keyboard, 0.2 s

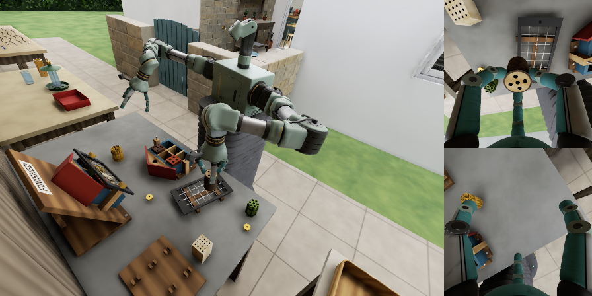R -421 540 968, -41 88 -22, 17 31 93, 142, tips 0 -82 147, 71 41 147, -71 41 147. L 21 536 505, 0 100 -1, -91 1 42, 43, tips 0 29 146, 26 -15 146, -26 -15 146. Base. Camera 738, 7 63 77, 99 -11 0

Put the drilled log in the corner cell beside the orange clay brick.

L> a28 w48 x15
